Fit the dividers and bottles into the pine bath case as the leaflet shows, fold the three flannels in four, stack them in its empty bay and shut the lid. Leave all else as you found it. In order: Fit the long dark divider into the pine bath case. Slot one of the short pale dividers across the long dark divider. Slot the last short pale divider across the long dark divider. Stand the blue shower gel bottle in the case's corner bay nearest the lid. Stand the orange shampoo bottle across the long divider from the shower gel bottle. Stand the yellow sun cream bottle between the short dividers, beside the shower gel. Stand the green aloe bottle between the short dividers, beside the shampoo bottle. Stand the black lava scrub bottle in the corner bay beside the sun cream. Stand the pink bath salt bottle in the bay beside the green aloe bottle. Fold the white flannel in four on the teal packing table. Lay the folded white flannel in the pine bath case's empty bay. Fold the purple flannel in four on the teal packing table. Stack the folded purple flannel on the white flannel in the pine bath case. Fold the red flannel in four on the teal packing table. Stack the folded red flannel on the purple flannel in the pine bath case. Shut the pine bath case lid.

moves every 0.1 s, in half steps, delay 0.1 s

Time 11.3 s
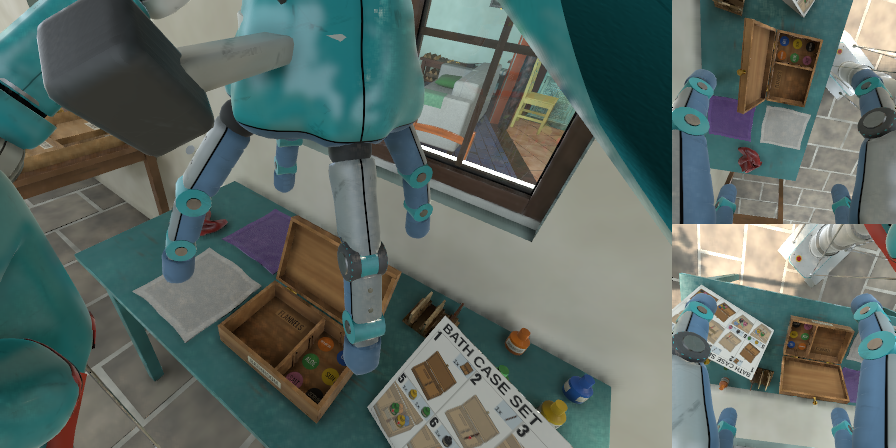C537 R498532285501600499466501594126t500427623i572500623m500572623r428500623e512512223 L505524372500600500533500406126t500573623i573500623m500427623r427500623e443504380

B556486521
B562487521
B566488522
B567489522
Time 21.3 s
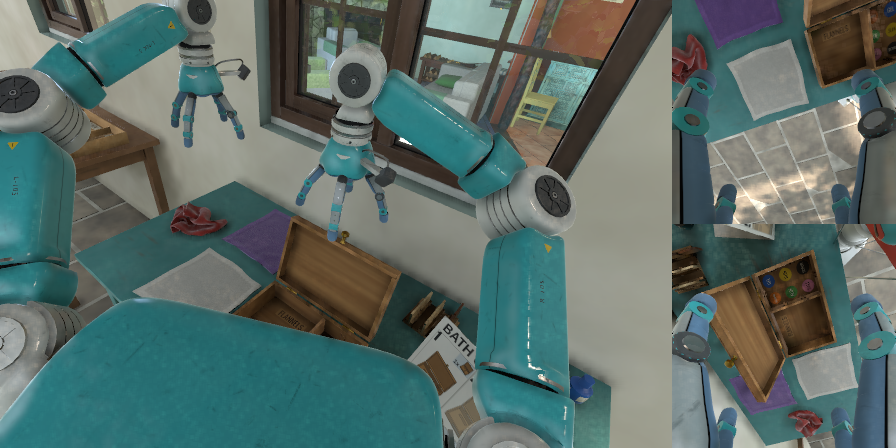C537 R507581362501600499402501520126t500427623i572500623m500572623r428500623e568560341 L437573414500600500598500479126t500573623i573500623m500427623r427500623e396552364

Le503512500
hold
hold
hold
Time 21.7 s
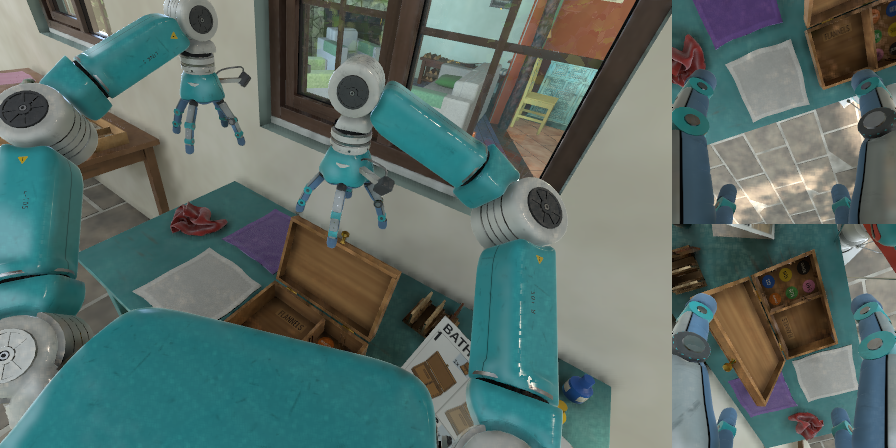C537 R507584362501600499402501520126t500427623i572500623m500572623r428500623e567563341 L437575414500600500598500479126t500573623i573500623m500427623r427500623e396555364

L499500499
Rt500502500i498500500m500498500r502500500
R504500498t500511500i489500500m500489500r511500500
R511500500500498500500t500512500i488500500m500488500r512500500e515496493
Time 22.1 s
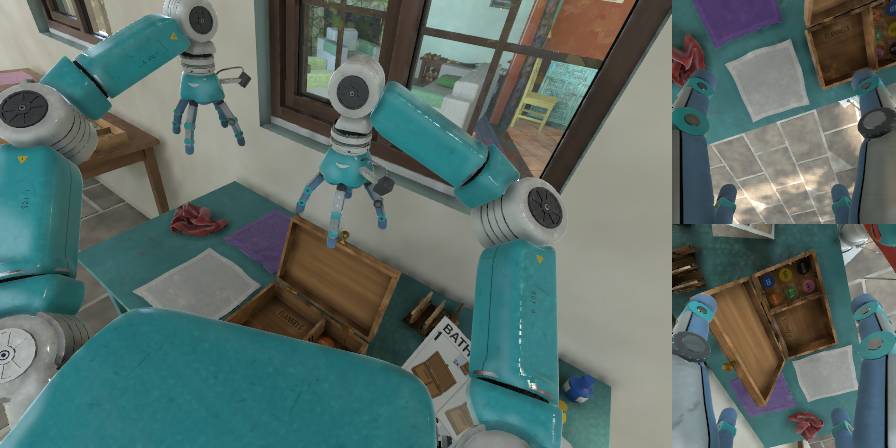C537 R507584362501600499402501520126t500428623i572500623m500572623r428500623e567563341 L437576414500600499598500479126t500573623i573500623m500427623r427500623e396555364

R527502504t500511499i489500499m500489499r511500499e528490485
R541504506500496500500t500507499i490500499m500490499r510500499e539488479
R557508510500494500500t500506500i489500500m500489500r511500500e552488472
R571510513500492500500t500505500i488500500m500488500r512500500e562488465
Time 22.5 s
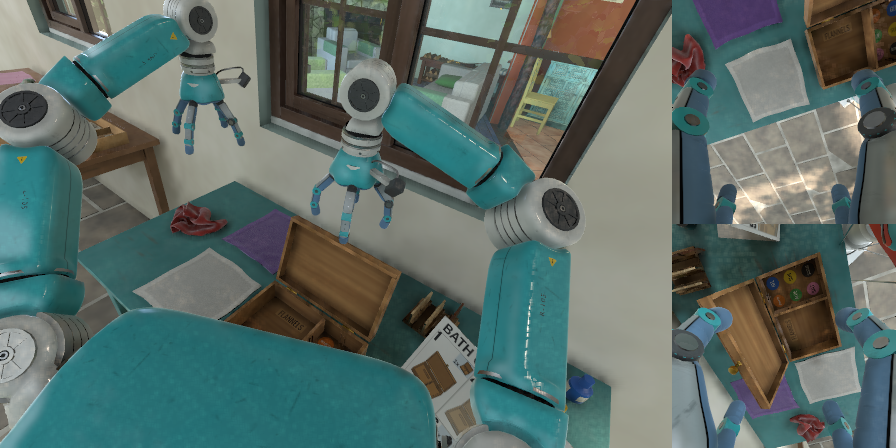C537 R512585364501600499402501519103t500441623i558500623m500558623r442500623e573561338 L437576414500600499598500479126t500573623i573500623m500427623r427500623e396555364

R582512515501490501500t500505500i488500500m500488500r512500500e566486458
R588514515501490501500t500506500i488500500m500488500r512500500e564484451
R589514517501490499500t500508500i488500500m500488500r512500500e555482448
R591512518501490499500t500509500i488500500m500488500r512500500e550494457
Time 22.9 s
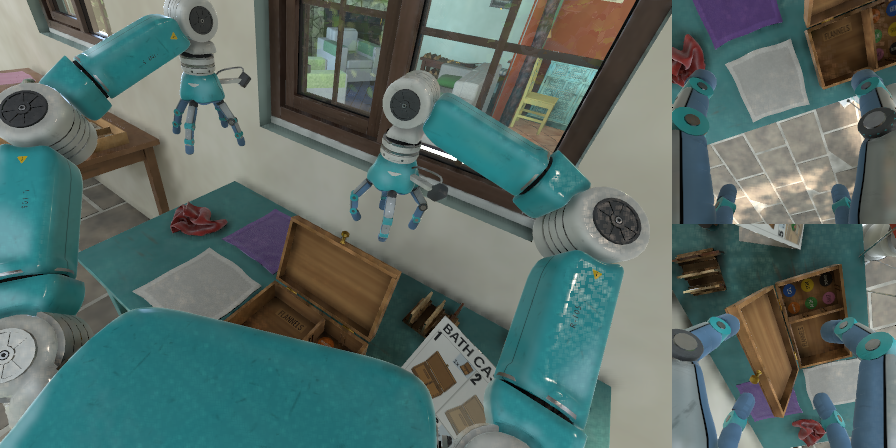C537 R529588367500600500401500512084t500448623i545500623m500545623r455500623e586558329 L437576414500600499598500479126t500573623i573500623m500427623r427500623e396555364

R591512518500490500500t500509500i488500500m500488500r512500500e549514469
R591514518500490500500t500509500i493500500m500490500r507500500e548524476
R591514518500490500500t500512500i495500500m500495500r505500500e543526478
R589514517501490499500t500512500i496500500m500496500r504500500e538524478
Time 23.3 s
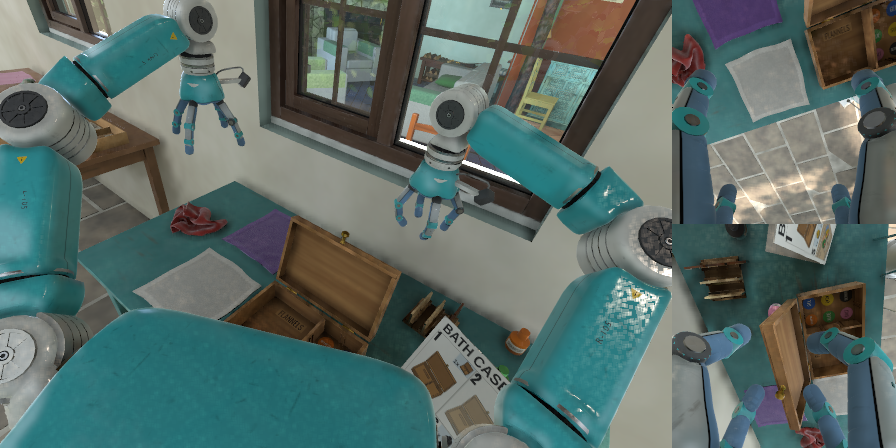C537 R549591371500600500400500505060t500458623i532500623m500532623r468500623e597560322 L437576414500600499598500479126t500573623i573500623m500427623r427500623e396555364

R588518518501490499500t500507500i498500500r502500500e534524479
R587522519500490500500t500507498i486500496m500486496r514500496e531524482
R580532521500492500500t500504500i499500500m500499500r501500500
R571542524501492499500t500509498i488500496m500489496r512500496
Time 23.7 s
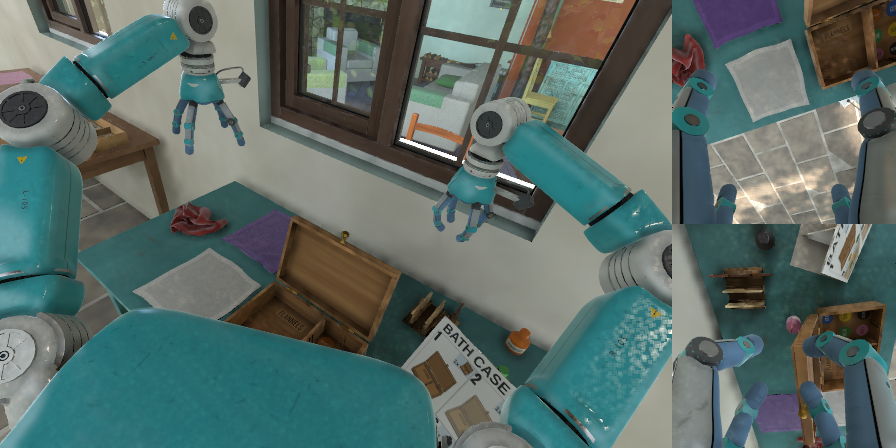C537 R568596376500600500400500497044t500469623i527500623m500526623r473500623e604565317 L437576414500600500598500479126t500573623i573500623m500427623r427500623e396555364

R564552526501492499500t500501501i505500502m500506502r495500502
R563558527500492500500
R559560526500492500500i507500502m500507502r493500502
R554558524501492499500
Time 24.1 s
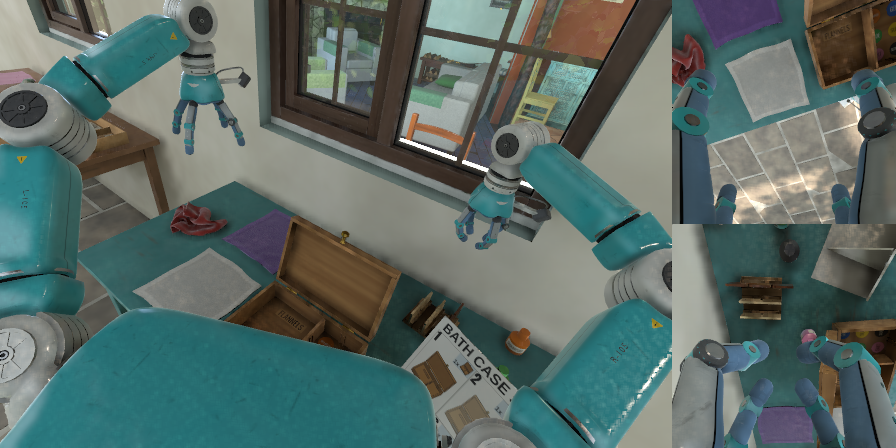C537 R583607381500600499400500491037t500474623i524500623m500524623r476500623e609572316 L437576414500600500598500479126t500573623i573500623m500427623r427500623e396555364

R544548520501494499500
R536536515501496499500
R524524509500496500500
R514514505
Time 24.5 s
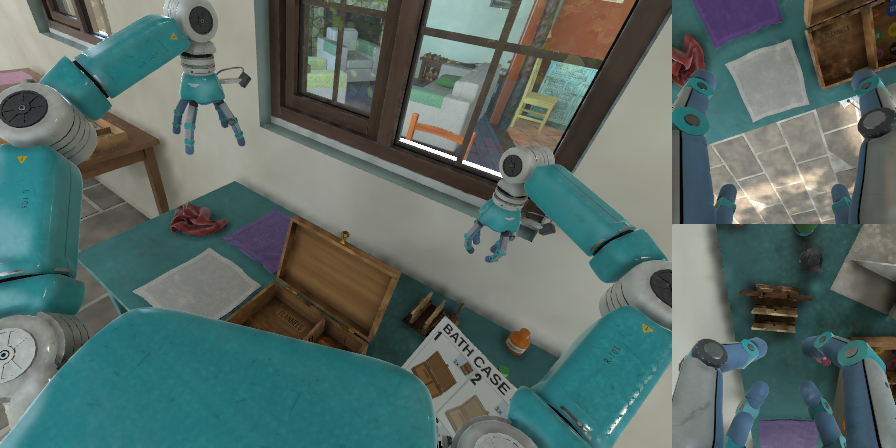C537 R593618386500600500401500486042t500473623i528500623m500528623r472500623e611578317 L437576414500600499598500479126t500573623i573500623m500427623r427500623e396555364

R506504503
R501500499
hold
hold
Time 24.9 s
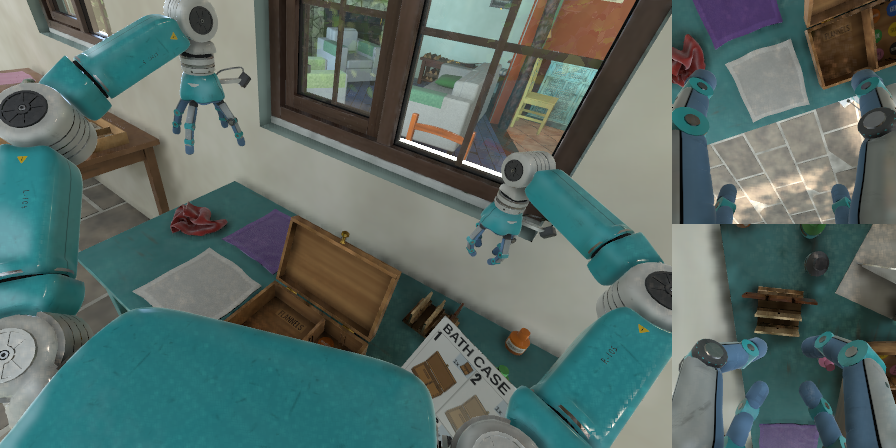C537 R595620387500600499401500485042t500473623i528500623m500528623r472500623e611579317 L437576414500600499598500479126t500573623i573500623m500427623r427500623e396555364

hold
hold
hold
R498494496
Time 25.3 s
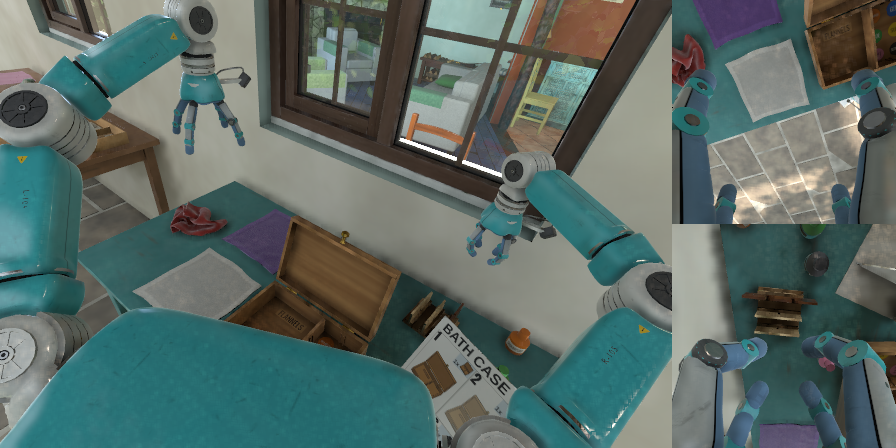C537 R595620387500600500401500485042t500473623i528500623m500528623r472500623e611579317 L437576414500600499598500479126t500573623i573500623m500427623r427500623e396555364

hold
hold
R499496499
hold
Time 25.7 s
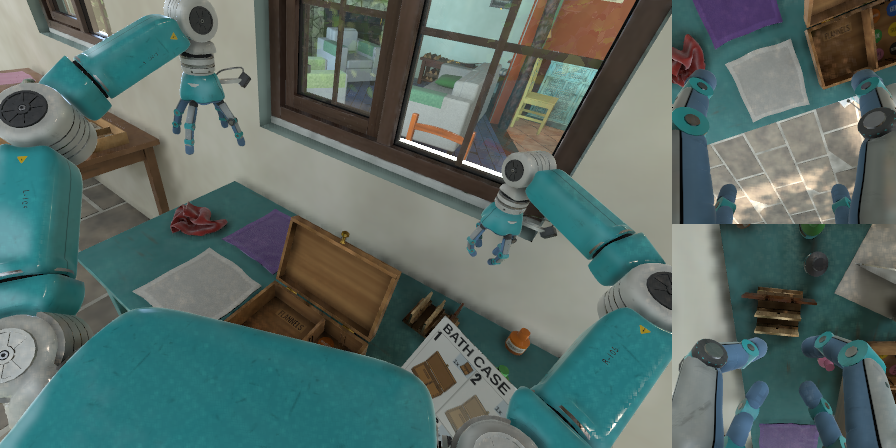C537 R595620387500600500401500485042t500473623i528500623m500528623r472500623e611579317 L437576414500600499598500479126t500573623i573500623m500427623r427500623e396555364

R499500499e499494499
R501506499
R501518499
R500536500500502500500
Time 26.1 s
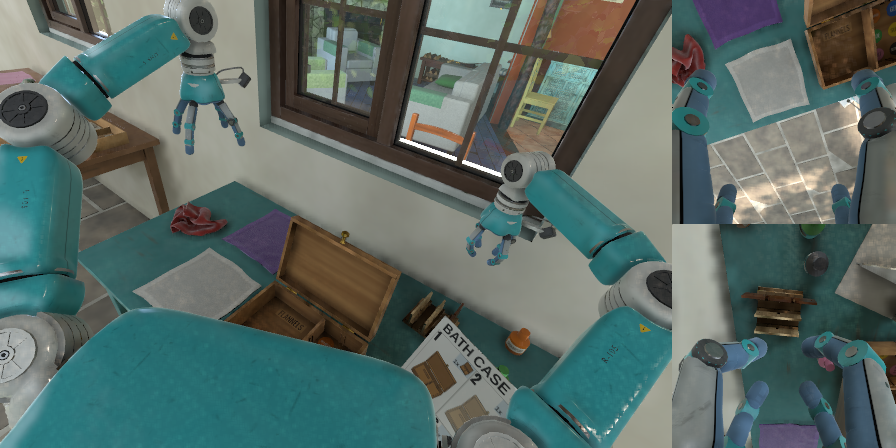C537 R595621387500600499401500485042t500473623i528500623m500528623r472500623e611578317 L437576414500600499598500479126t500573623i573500623m500427623r427500623e396555364

R500552500500504500500
R501570501503504500500
R503586500503506500500
R503596500500506500500
